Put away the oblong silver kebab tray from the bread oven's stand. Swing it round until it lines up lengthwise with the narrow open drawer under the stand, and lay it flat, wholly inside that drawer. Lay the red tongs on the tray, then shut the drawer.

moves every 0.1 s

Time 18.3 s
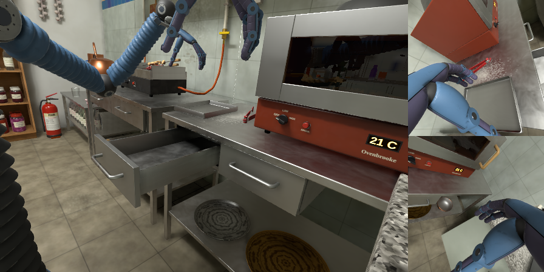C520 R502494349500600500598500479116t515473639i523611642m506611642r489611637e438450236 L482505497500600500402500521116t515527639i523389642m506389642r489389637e376537527

R499498499 L499498499
L500501503500501499500t500497501i500504500m500504500r500504500
L501507508500504499500t500494502i500507500m500507500r500507500
L503517516499507498500t500491502i500510500m500510500r500510500
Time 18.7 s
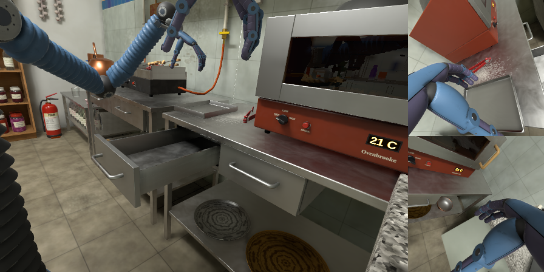C520 R502494349500600500598500479116t515473639i523611642m506611642r489611637e438450236 L483507500501600500403501525112t515522640i523395642m506395642r490394637e375538526

L505526525498511497500t500490501i500510500m500510500r500510500
L507533531498514496500t500492503i500510500m500510500r500510500
L508536534498515495500t500492501i500510500m500510500r500510500
L509537535498515495500t500489500i500510500m500511500r500510500
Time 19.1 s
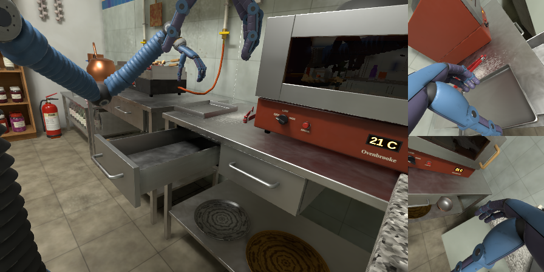C520 R502494349500600500598500479116t515473639i523611642m506611642r489611637e438450236 L486522513506600495410508543086t515510643i523409642m506409642r490408637e372548521

L508537535498515496500t500495498i500511500m500511500r500511500
L508535534498515496500t500497499i500511500m500511500r500511500
L508533532499514496500t500495500i500511500m500510500r500511500
L506526525499511496500i500510500m500510500r500510500
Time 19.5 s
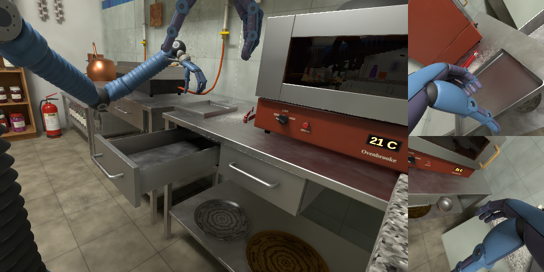C520 R502494349500600500598500479116t515473639i523611642m506611642r489611637e438450236 L490536525510599491420513559071t515507643i523421642m506421642r490421637e370553518

L503517517499507497500t500492500i500510500m500510500r500510500
L501508509500504499500t500493501i500510500m500511500r500510500
Lt499492501i500505500m500505500r500505500
Lt500490501i500505500m500504500r500505500
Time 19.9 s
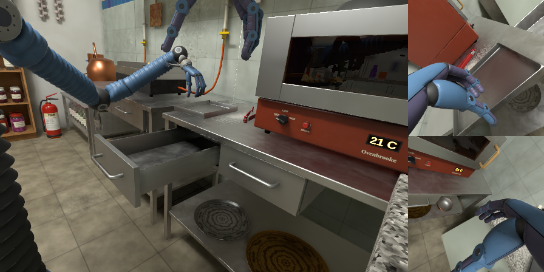C520 R502494349500600500598500479116t515473639i523611642m506611642r489611637e437450236 L491541530511599490425515565045t515494644i523434642m506434642r490433637e371553518

L499498499t500490501m500502500
Lt500489501i500502500r500502500
Lt500496500i500503499m500502499
Lt500486501i499508497m500505498
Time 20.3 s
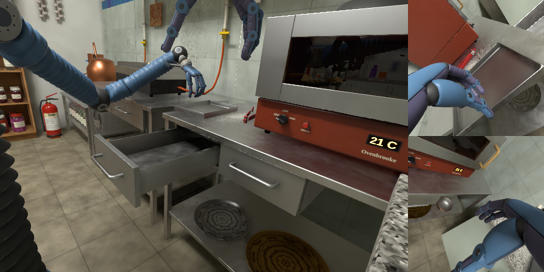C520 R502494349500600500598500479116t515473639i523611642m506611642r489611637e438450236 L491541530511599490425515565031t515484644i523438642m506437642r490435637e371553518

L499496499t500499500i500499500m501500500
L498495499t500500499m500498501
Lt500504499
L499497499
hold
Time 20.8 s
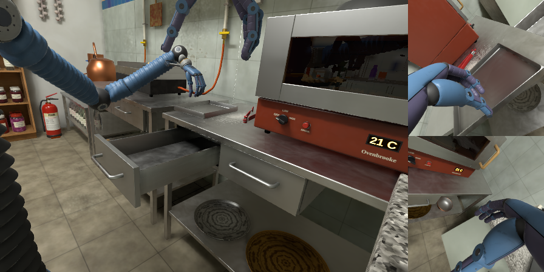C520 R502494349500600500598500479116t515473639i523611642m506611642r489611637e438450236 L491541530511599490425515565029t515480644i523436642m506436642r490435637e371553518

hold
L499503499t500499500r500501500
L499509499t500496500i500503500m500504500r500504500
L499514500t500495500i500504500m500505500r500505500
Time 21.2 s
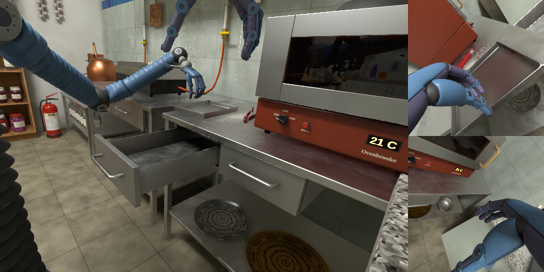C520 R502494349500600500598500479116t515473639i523611642m506611642r489611637e438450236 L491544530511599490425515564025t515478644i523438642m506438642r490438637e370554518

L499515500t500495500i500504500m500505500r500505500
L499516500t500495500i500504500m500505500r500505500
L499515500t500495500i500504500m500505500r500505500
L499513499t500496499i500504500m500505500r500505500
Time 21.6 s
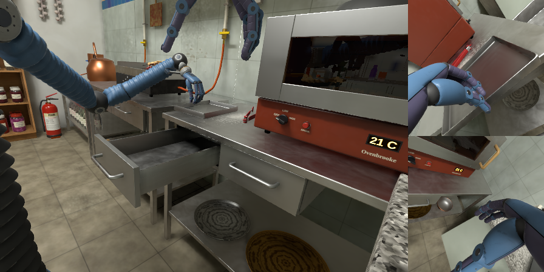C520 R502494349500600500598500479116t515473639i523611642m506611642r489611637e438450236 L491550530511599490425515565014t515472644i523442642m506444642r490444637e369557516

L499510499t500496499i500505500m500505500r500505500
L499505500t500495499i500505500m500505500r500505500
Lt500502500i500505500m500505500r500505500
Li500505500m500500499r500500499
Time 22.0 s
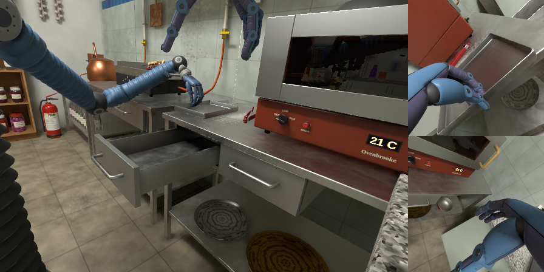C520 R502494349500600500598500479116t515473639i523611642m506611642r489611637e438450236 L491553530511599490425515565005t515469644i523449642m506450643r490450638e368558515

Li500505500m500499499r500499499
Lt499499500i499500500m500501500r500501500
Lt500490500i499503498m500504500r500501500
Lt501481499i498507496m500506498r500502499
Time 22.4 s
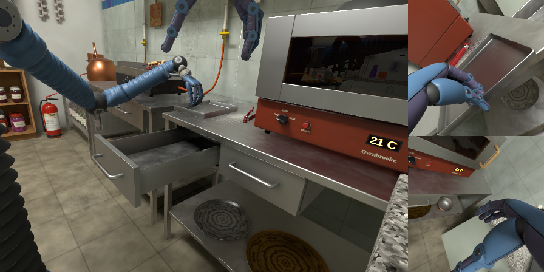C520 R502494349500600500598500479116t515473639i523611642m506611642r489611637e438450236 L491553530511599490425515565002t515467645i523451642m506450642r490449637e368558515

L499498499t502477498i498511495m500506497r500503499
Li498511495m500507496r500503499
L499497499500500499500
L500490498499500498500r500504498
L501480497498500498500
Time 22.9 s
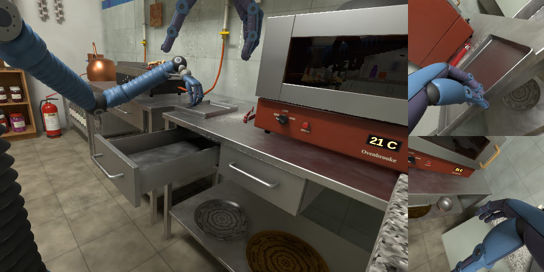C520 R502494349500600500598500479116t515473639i523611642m506611642r489611637e438450236 L491553530513599489426517564000t515465645i523451642m506451642r489450637e368559514

L502467495496500496500
L502457493495500494500
L502452492494500493500
L501452491494500493500
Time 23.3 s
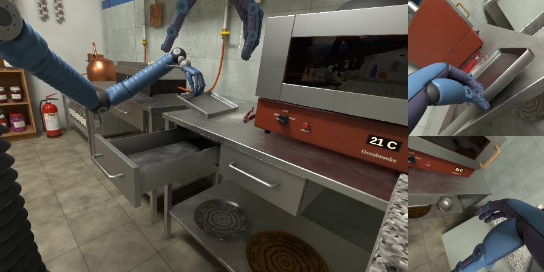C520 R502494349500600500598500479116t515473639i523611642m506611642r489611637e437450236 L493538527520596483427526563001t515466645i523450643m506450642r489449638e372557515

L496457483493500494500
L489466473493501495500t501480497i497514493r501505498
L480480462494503497500
L474492456495503499500
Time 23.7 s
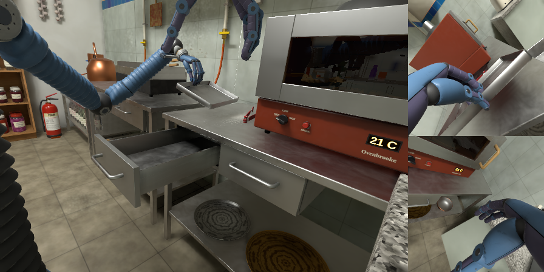C520 R502494349500600500598500479116t515473639i523611642m506611642r489611637e437450236 L490525516525593475430535562002t516467644i524449643m506450643r490450638e374559513

L471499453495504500500
L471501453494504500500
L471502453494504501500
L471501453495504501500
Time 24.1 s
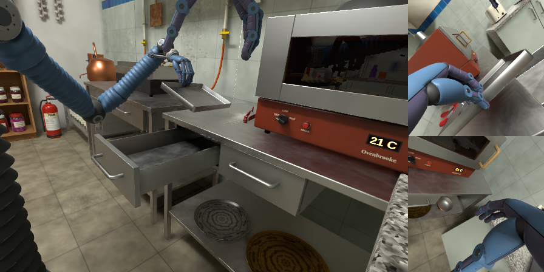C520 R502494349500600500598500479116t515473639i523611642m506611642r489611637e438450236 L480526499523592469432538563003t516467644i524449643m506450643r490449638e368568506

L471501453495504501500
L470501453494503501500
L470501453494503501500e487523476
L471501453495504500500
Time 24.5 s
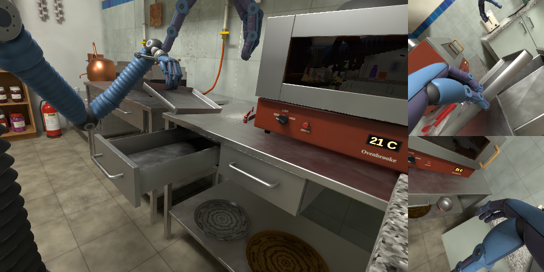C520 R502494349500600500598500479116t515473639i523611642m506611642r489611637e438450236 L468527479519591462434540563002t516467644i524449643m506451643r490450638e361576498

L471501452495504500500
L471501452494504501500
L471501453494504501500
L472501454494504501500e486519476
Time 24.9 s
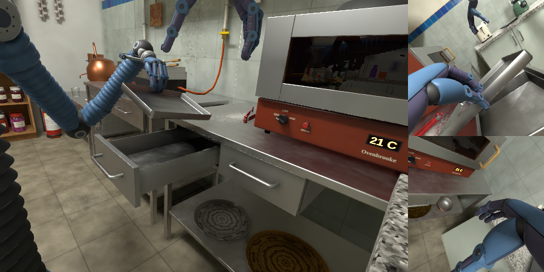C520 R502494349500600500598500479116t515473639i523611642m506611642r489611637e438449236 L456528459515588456437543564003t516467644i524449643m506451642r490450638e355583490

L473501456495503501500e487518476
L475500459495503501500
L481499469496503500500
L487499480
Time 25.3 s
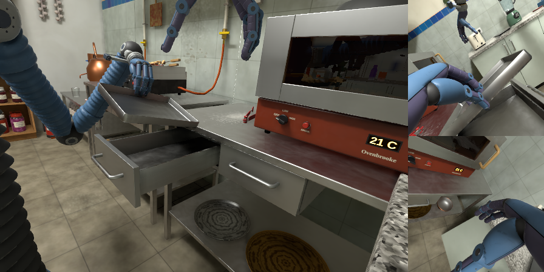C520 R502494349500600500598500479116t515473639i523611642m506611642r489611637e438450236 L445530441511586451438545565003t516467644i524449643m506451642r490450638e350589483

L493499491
L497498497
L499497500498500499500
Li496515493m499506497
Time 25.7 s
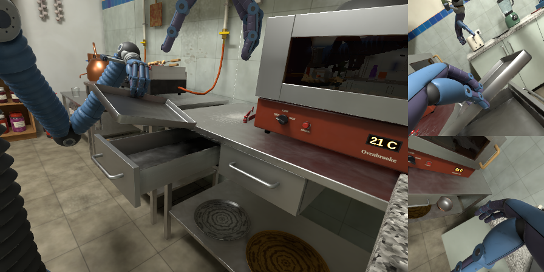C520 R502494349500600500598500479116t515473639i523611642m506611642r489611637e438449236 L443530437511586449439546565003t516467644i524449643m506451642r490450638e349589482

hold
L500501500498500499500
L502510502496500498500
L504520504494500498500
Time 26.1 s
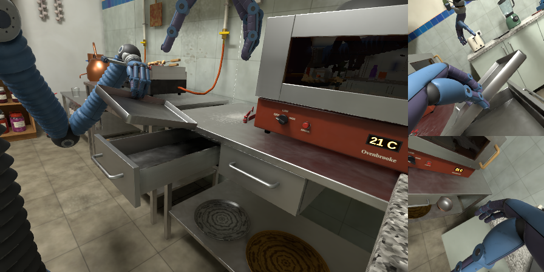C520 R502494349500600500598500479116t515473639i523611642m506611642r489611637e438449236 L444531438511585448439547564002t516467644i522448643m506452642r490452637e347591479

L506529506493500498500e483516470
L507534507492500498500e483515467
L509535509492500498500t500479498i498517492e484514468
L510533510493499498500i498515492e488511473
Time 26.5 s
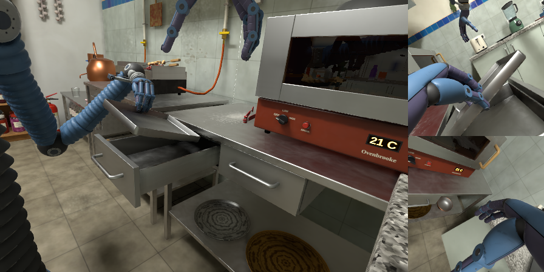C520 R502494349500600500598500479116t515473639i523611642m506611642r489611637e438450236 L447544440512579440440554559002t516467644i522448644m506452642r490452637e340597467

L511530510495499497500e493508479
L510527509500499496500i497516492r500501500e496505487
L510523508505500495500i498515493m500505497e499502494
L508520506510501495500e499499501
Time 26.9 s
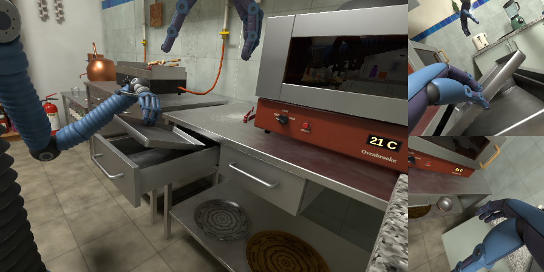C520 R502494349500600500598500479116t515473639i523611642m506611642r489611637e438450236 L452559444515578439442557558002t516467644i523448643m506452642r490452638e337599462

L506516503514501494500e499496507
L503513501516501495500t499479497i497515492r500503499e497495511
L502512499517500498500t499480498i497516492r500504498e498494514
L502512497517500501500e499492516
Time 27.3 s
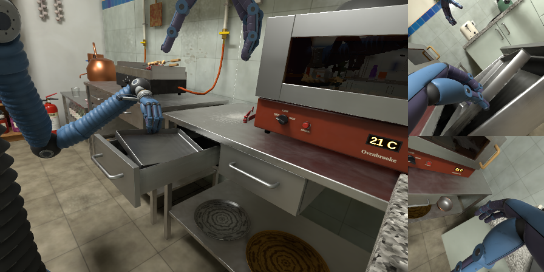C520 R502494349500600500598500479116t515473639i523611642m506611642r489611637e438450236 L455567446518589458445545570002t516467644i523449643m506451643r489450638e336597466

L501512496517499503500e501491518
L500513494516498505500e502491518
L499514494515498507500e504491518
L500513494513498507500e506492515
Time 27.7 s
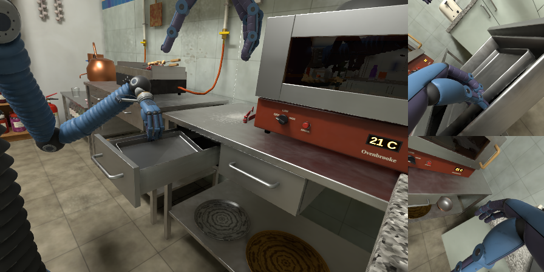C520 R502494349500600500598500479116t515473639i523611642m506611642r489611637e438450236 L455574446511598481441522578000t515467644i523451642m506452642r489451638e336593474

L499513495511497506500e505492512
L499513496509497505500e504496508
L499512497507498504500t502480497i497511494e504497505
L500511497506499503500e503498503
